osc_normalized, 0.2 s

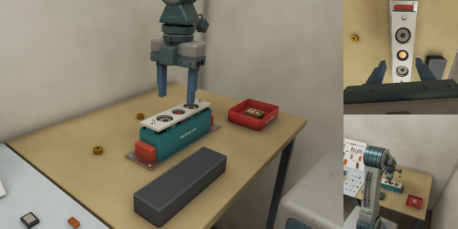R 484 82 919, 1 0 -100, -98 -20 -1, 65. Camera 70 514 1138, 64 -65 -41, -70 -71 2

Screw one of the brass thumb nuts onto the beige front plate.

[0.059, 0.135, 0.025, 0.002, 0.010, 0.500, -0.08]
